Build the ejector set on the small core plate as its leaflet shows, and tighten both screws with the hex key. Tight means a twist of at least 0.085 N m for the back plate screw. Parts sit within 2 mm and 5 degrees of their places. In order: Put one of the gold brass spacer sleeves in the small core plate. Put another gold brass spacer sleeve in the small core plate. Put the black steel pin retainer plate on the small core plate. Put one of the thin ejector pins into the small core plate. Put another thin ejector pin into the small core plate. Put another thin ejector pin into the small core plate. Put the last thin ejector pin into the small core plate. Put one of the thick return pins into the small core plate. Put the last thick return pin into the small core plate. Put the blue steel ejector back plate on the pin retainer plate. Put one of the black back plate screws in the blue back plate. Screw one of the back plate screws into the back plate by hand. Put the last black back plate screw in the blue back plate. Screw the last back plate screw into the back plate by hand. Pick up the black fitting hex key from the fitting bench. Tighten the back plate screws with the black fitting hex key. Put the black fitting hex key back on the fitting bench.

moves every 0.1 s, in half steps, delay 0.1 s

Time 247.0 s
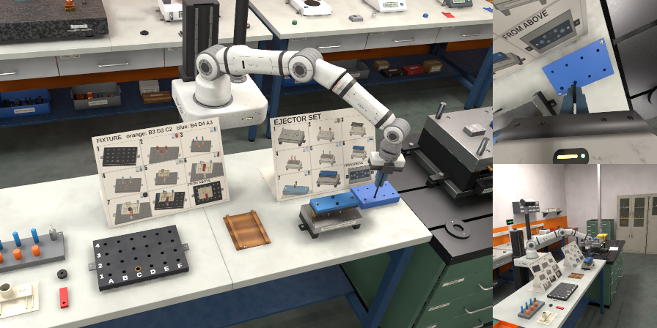C539 R642764565500600500600500500004e567677613

hold
R500512500
R499526502
R499530502
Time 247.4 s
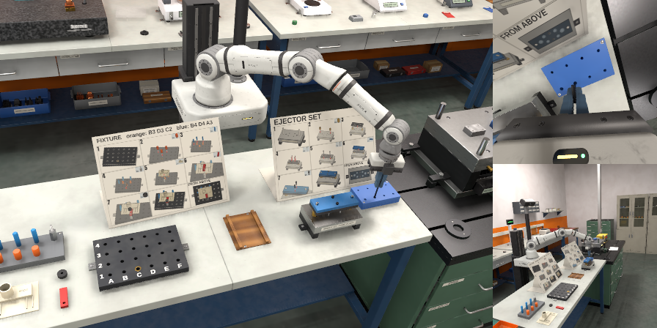C539 R642766565500600500600500500004e568678613

R502522501
R500512500
hold
hold
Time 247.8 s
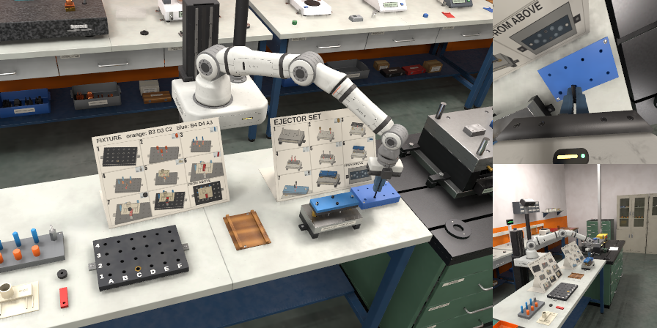C539 R642769565500600500600500500004e568680612

hold
R500500500500500500512
hold
hold
hold
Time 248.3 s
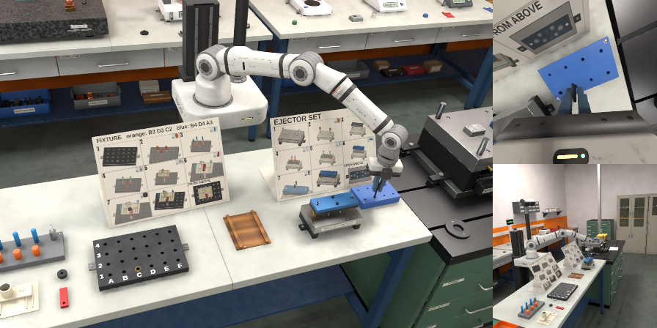C539 R642770565500600500600500500016e568680612

hold
hold
R499480502
R501456503503502499500
R503426504513510488500
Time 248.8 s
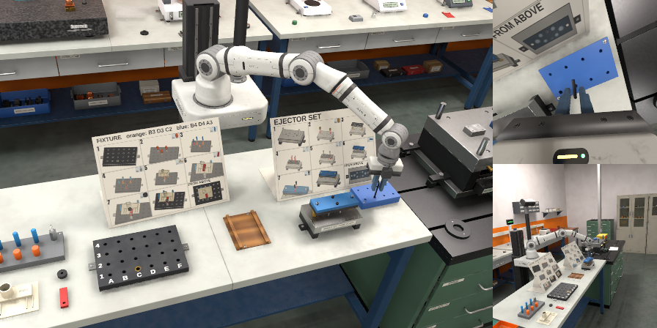C539 R642766565501600501600499499016e568678613

R504410504524524479500
R504400506538536470500
R503404508546546463500
R492420507547556461500
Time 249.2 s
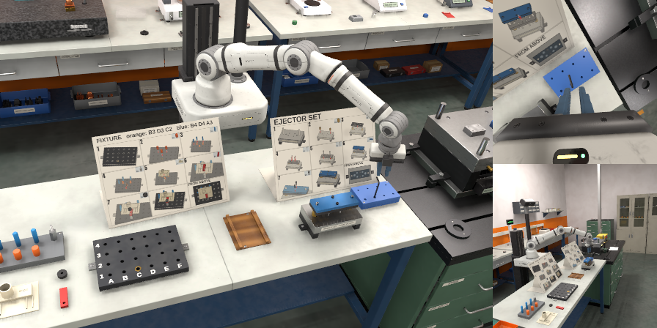C539 R643747567522595521595484475016e559666609

R482440504543562463505
R475486501539566468500
R474534498536568473500
R480570495535570480500
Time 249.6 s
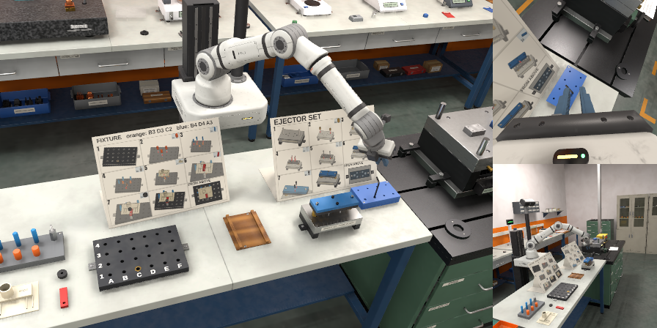C539 R639743567554579528568478430021e548653607

R490580493534574481500
R497586492530576488500
R500588491528574494500
R505578494521562497500
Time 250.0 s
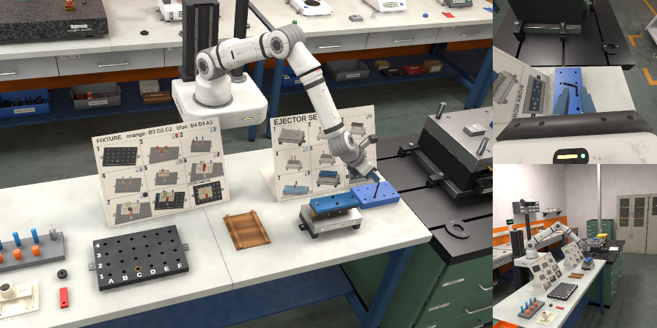C539 R637760565572569511522493403021e548655605

R511566496516546499500
R519546498508526497500
R521530497
R516512499
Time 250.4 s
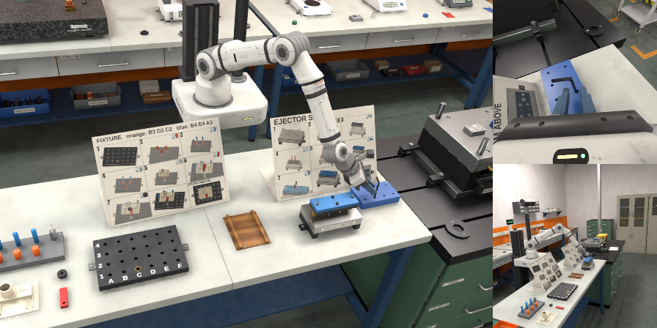C539 R640771565574568500500500400021e553661605

hold
hold
R500498500
hold
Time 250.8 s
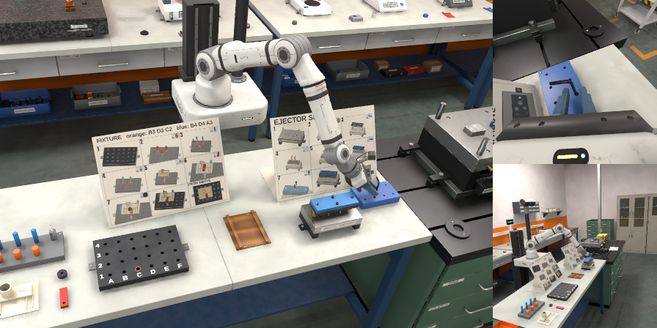C539 R641771565574568500500500400021e553662605

hold
R500500500500500500479
hold
hold
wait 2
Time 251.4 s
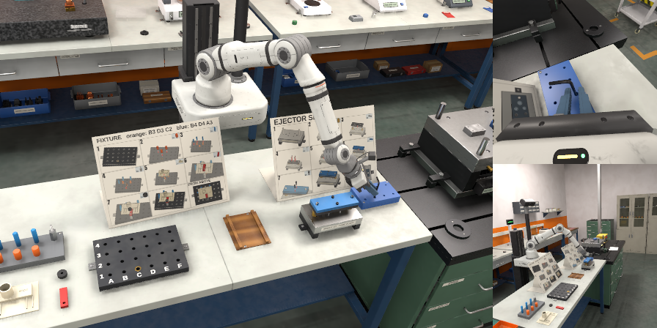C539 R641772565574568500500500400006e553662605

hold
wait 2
R499490502
R499478502
R500464500
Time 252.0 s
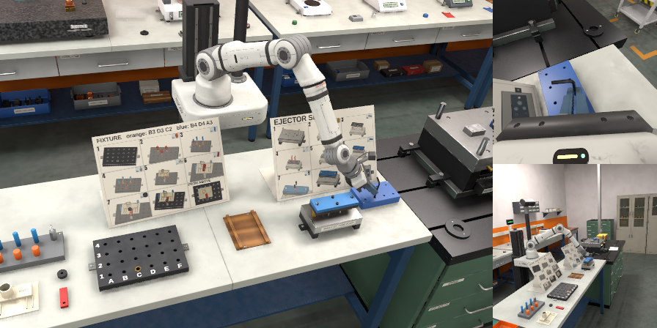C539 R641770565574568500500500400005e553660606

R498454499502502501500
R487434495510512498500
R468418488520522496500
R437426477525528495500
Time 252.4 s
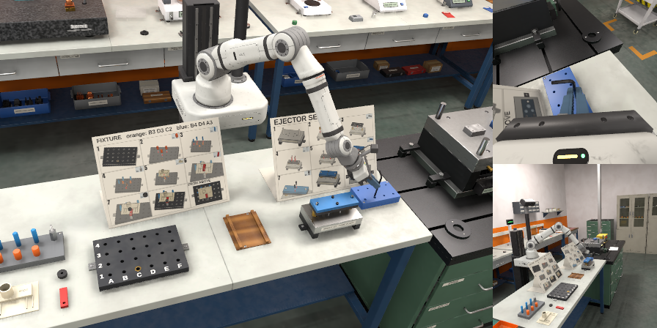C539 R640759564574567499495504400005e548651608

R411450468526530493500
R395476463524528492500
R391490463523526494500
R389498462522526496500
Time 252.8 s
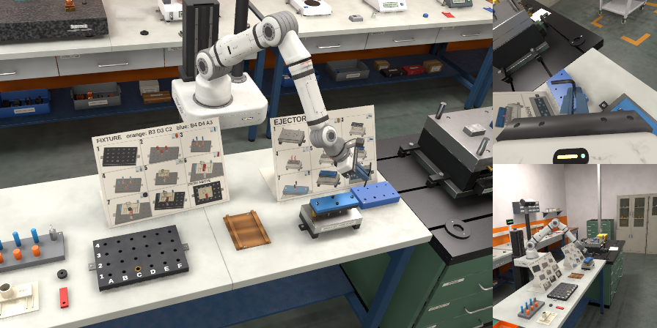C539 R622750557576564495475522406005e535643606

R389498462521526495500
R387496461521526495500
R387496461521526495500
R389496462522526496500
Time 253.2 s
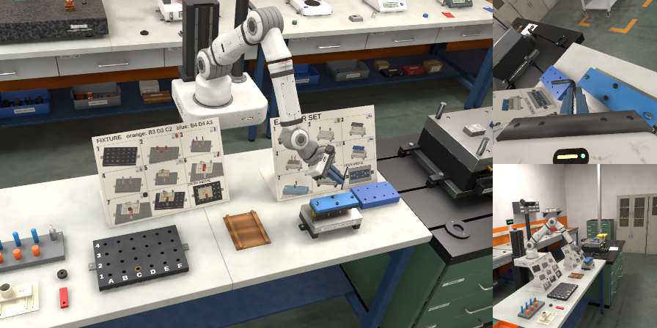C539 R599750549577563491460537416005e523639602

R389496462522526496500
R389498462521524495500
R389498462521524495500
R389498462521526495500
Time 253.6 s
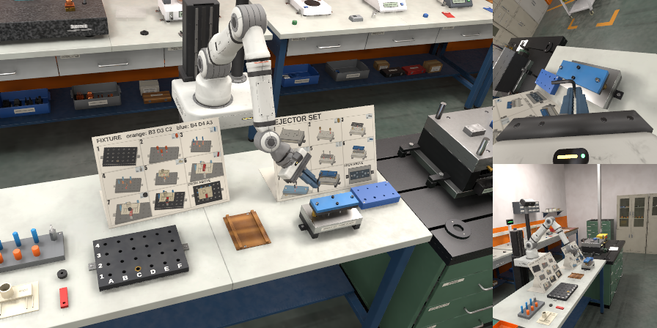C539 R576749541578562486448551432005e510637598

R387496461523526494500
R387496461521524493500
R387498461521524493500
R389498462521526493500
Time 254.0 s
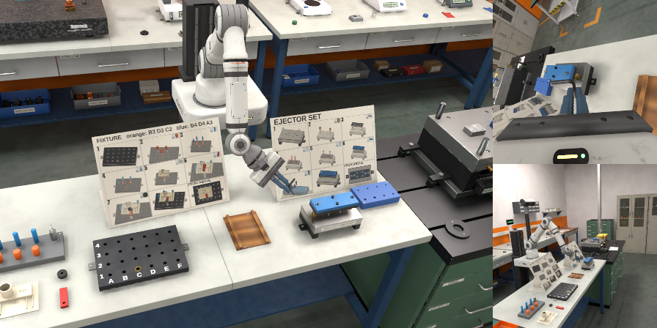C539 R553748533577561482440563451005e497637595

R388498464521526493500
R388498464521524493500
R389498462523524494500
R389496462523526494500
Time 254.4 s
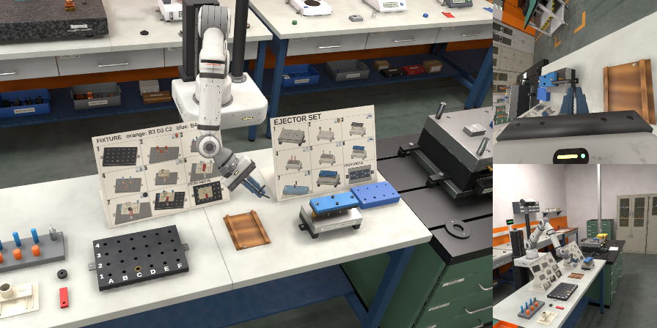C539 R531748525577560478436572472005e484639593

R389496462521526495500
R387498463521524495500
R387498463521524493500
R387498461521526493500
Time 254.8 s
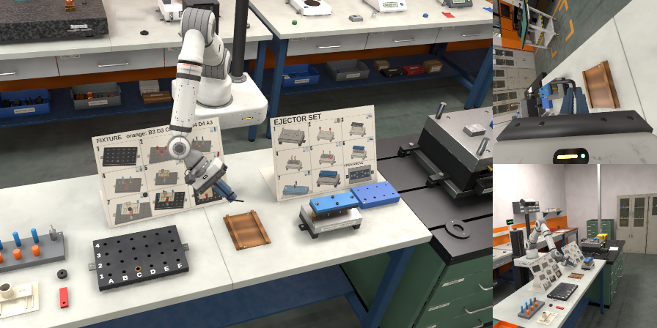C539 R508748516575561474436577496005e472643591

R389498462521526493500
R389496462521526493500
R388498464522526491500
R387496463522526491500
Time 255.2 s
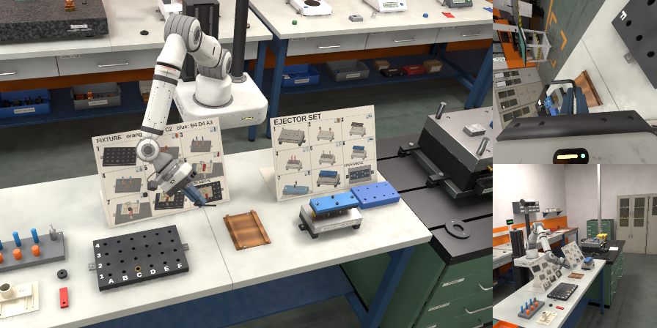C539 R485747508573561470442579520005e461648590

R387498466522528491500
R386498469522528491500
R385498475522528491500
R383498484522528491500
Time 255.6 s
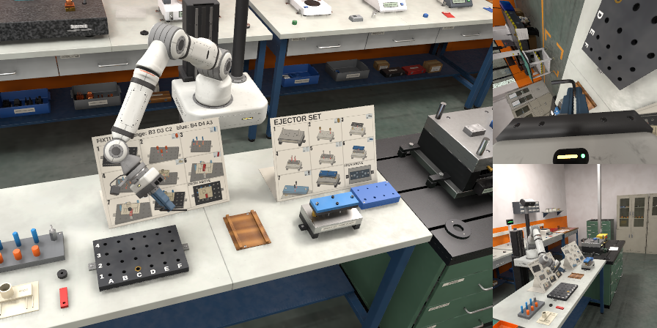C539 R462747501571562467453577543005e449657589

R384498491522530491500
R382498499523530489500
R383496506523530489500
R384498513523530489500
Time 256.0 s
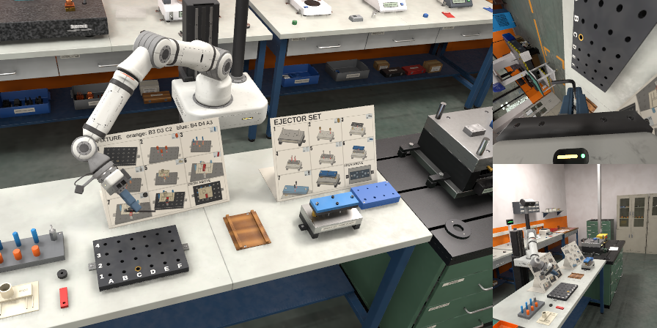C539 R438746499568563463469571564005e438665590

R385498523525530490500
R387498533525530490500
R389498538523530489500
R393498547523530489500
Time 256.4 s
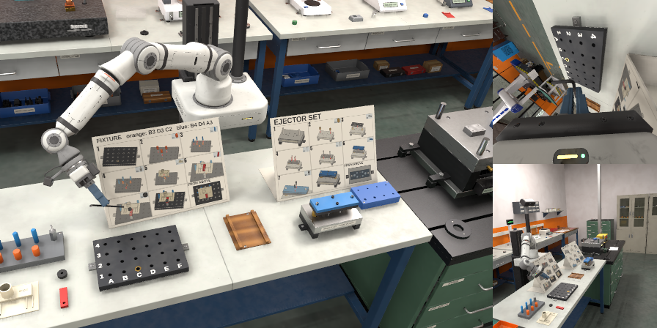C539 R414746504564566460489559580005e427671595

R396498555523530489500
R400500561523530489500
R404504566522532488500
R409516566524534488500
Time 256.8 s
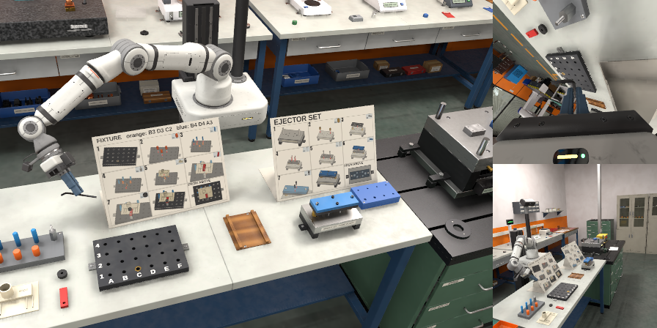C539 R392746515560568458511545589005e418675602

R414528564525534486500
R425550556527536487500
R435568548527538487500
R452582537525536486500
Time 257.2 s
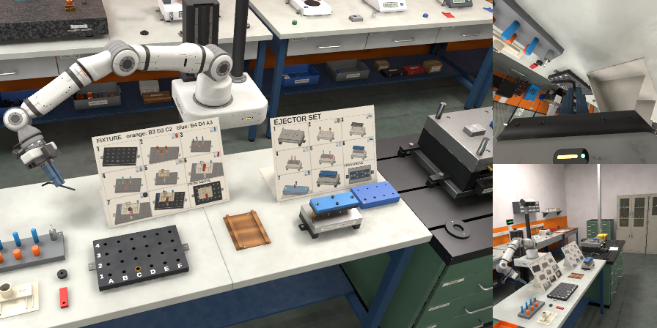C539 R375753527556570456537526589005e410683608

R467592526524534488500
R479598514523530489500
R489594508521528490500
R494578504515522492500
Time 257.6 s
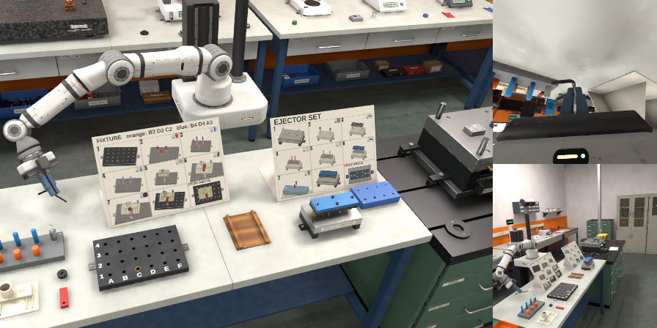C539 R369772531552573456559507581005e407695609

R497554501510514494500
R500528500505506498500
hold
hold
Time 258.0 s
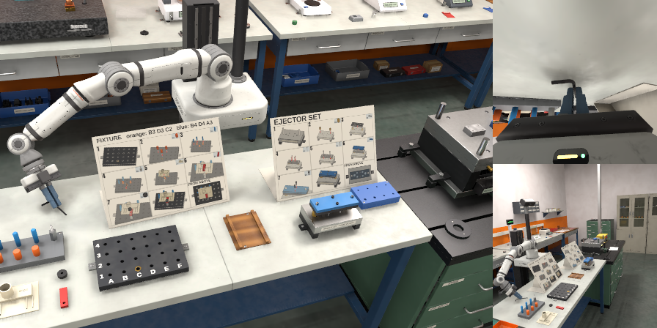C539 R368782532551574456566500575005e406700608

hold
R500500500
R500504500
R502508501
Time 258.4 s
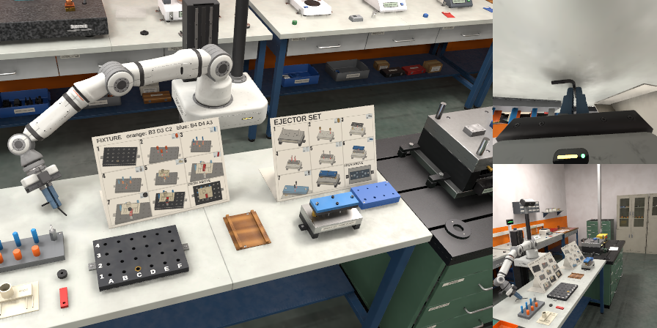C539 R368782532550574456566500575005e406700608

R503510499
R501506498
R500506500
R500506500
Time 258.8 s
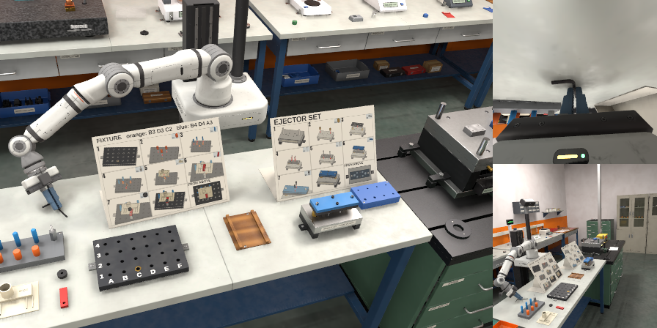C539 R369783532551574456566500575005e406701608

R500500500
hold
hold
hold
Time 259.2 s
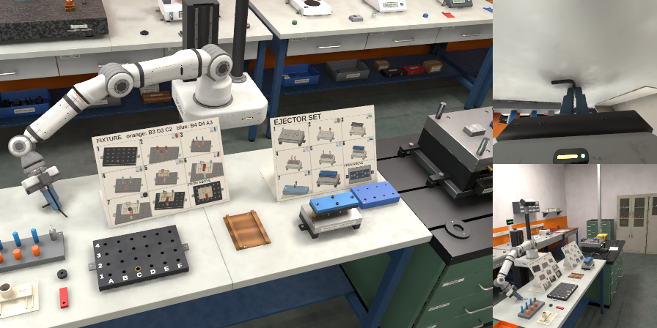C539 R369783532550574456566500575005e407701608

hold
hold
R500500500500502500511
hold
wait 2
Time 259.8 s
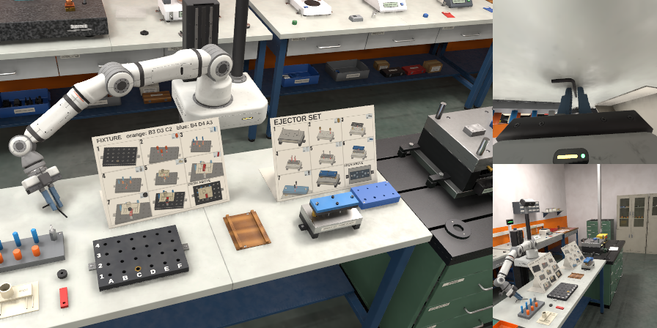C539 R369783532550574456566500575016e407701608

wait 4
R499482502
R498460504500500500515
R495426509
R495404518
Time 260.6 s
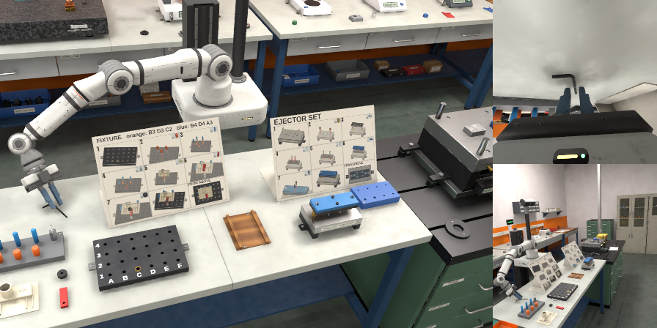C539 R368778532550574456566500575021e407694609

R493390523
R493392523
R493412519
R496438512
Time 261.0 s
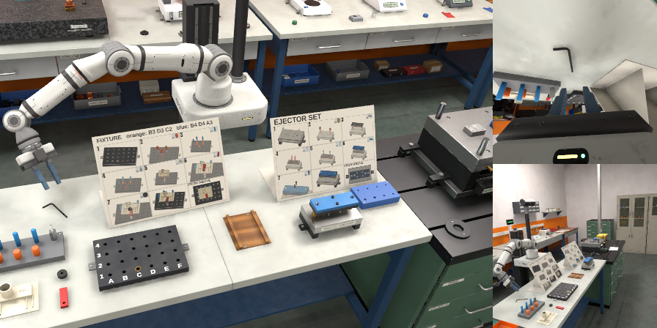C539 R367757536550574455567500575031e408678613

R499468506
R499488502
hold
hold
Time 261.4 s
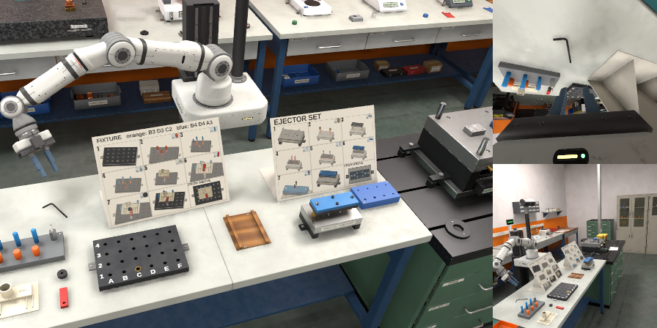C539 R366751538550574456566500575031e409676613

hold
hold
hold
hold
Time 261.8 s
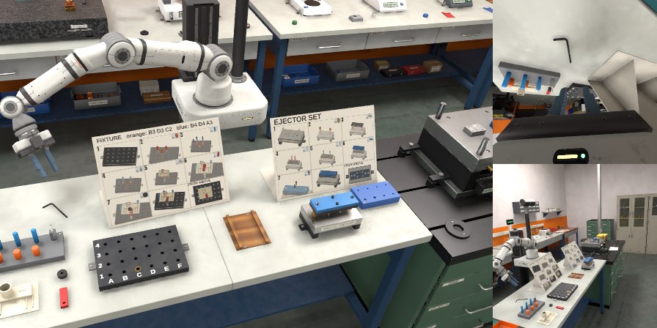C539 R366751538550574456566500575031e409676613

hold
hold
hold
hold
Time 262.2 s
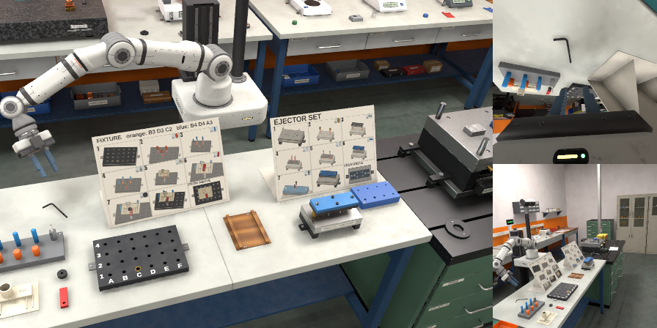C539 R366751538550574456566500575031e409676613

done
